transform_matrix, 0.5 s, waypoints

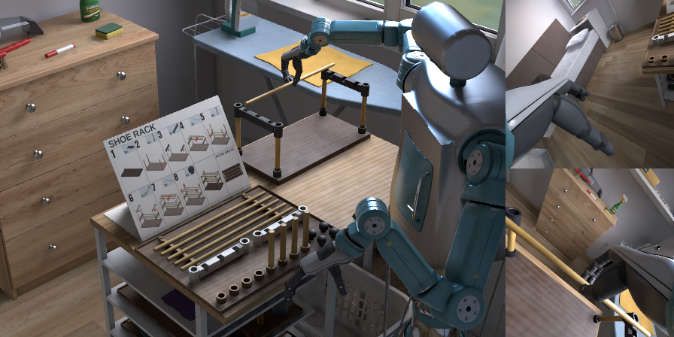R 267 -737 233, 0 0 -100, 55 -83 0, 7, tips 15 34 124, 24 55 126, 7 56 125. L 443 310 234, 0 0 -100, -100 0 0, 96, tips 15 12 123, 21 -106 124, 4 -106 125. Base. Camera 811 1601 1362, -15 -84 -52, -98 17 0
right matrix: 0.832 0.554 0.000 0.267 0.554 -0.832 -0.001 -0.737 -0.001 0.001 -1.000 0.233; gripper: 0.007; thumb: 0.015 0.034 0.124; index: 0.024 0.055 0.126; middle: 0.007 0.056 0.125
left matrix: 0.000 -1.000 0.000 0.443 -1.000 0.000 0.000 0.310 0.000 0.000 -1.000 0.234; gripper: 0.096; thumb: 0.015 0.012 0.123; index: 0.021 -0.106 0.124; middle: 0.004 -0.106 0.125
base: 0.000 0.000 0.000

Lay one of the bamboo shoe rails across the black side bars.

right matrix: 0.833 0.553 0.001 0.267 0.553 -0.833 -0.003 -0.737 -0.001 0.003 -1.000 0.230; gripper: 0.000; thumb: 0.016 0.049 0.119; index: 0.022 0.047 0.123; middle: 0.006 0.048 0.121
left matrix: 0.000 -1.000 0.000 0.443 -1.000 0.000 0.000 0.311 0.000 0.000 -1.000 0.234
